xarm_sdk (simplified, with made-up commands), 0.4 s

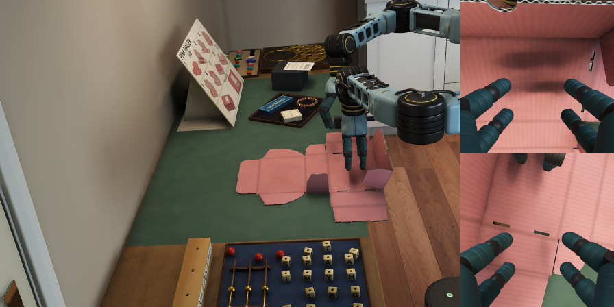R 469 -142 885, 5 39 -92, 97 20 13, 49, tips 18 -33 131, 19 33 131, -19 33 131, -19 -33 131. L 448 15 856, 0 2 -100, 2 100 2, 53, tips 19 35 131, 19 -34 131, -19 -34 131, -19 35 131. Base. Camera 585 1425 1640, 12 -88 -46, -99 -7 -11
right.set_servo_cartesian([469.2, -141.7, 885.5, 171.7, -21.4, 104.5])
right.set_gripper_position(376)
right.move_thumb(18.5, -32.7, 130.9)
right.move_index(18.6, 32.9, 131.3)
right.move_middle(-18.6, 33.1, 130.7)
right.move_ring(-18.6, -32.8, 130.9)
left.set_servo_cartesian([448.1, 15.2, 855.5, 178.6, 0.2, 178.9])
left.set_gripper_position(404)
left.move_thumb(18.5, 34.8, 131.2)
left.move_index(18.6, -34.5, 131.1)
left.move_middle(-18.6, -34.5, 131.1)
left.move_ring(-18.6, 34.8, 131.3)
base.move(0.0, 0.0, 0.0)

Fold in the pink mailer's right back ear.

right.set_servo_cartesian([498.6, -169.2, 893.4, 197.6, -35.1, 47.0])
right.move_thumb(18.5, -32.9, 130.9)
right.move_index(18.6, 33.2, 130.9)
right.move_middle(-18.6, 33.5, 130.7)
right.move_ring(-18.6, -33.1, 131.0)
left.set_servo_cartesian([442.3, 13.6, 810.5, 178.8, 0.1, 178.8])
left.set_gripper_position(406)
left.move_thumb(18.5, 34.5, 131.2)
left.move_index(18.6, -34.7, 131.1)
left.move_middle(-18.6, -34.7, 131.1)
left.move_ring(-18.6, 35.2, 131.3)
base.move(-0.1, 0.1, 0.0)
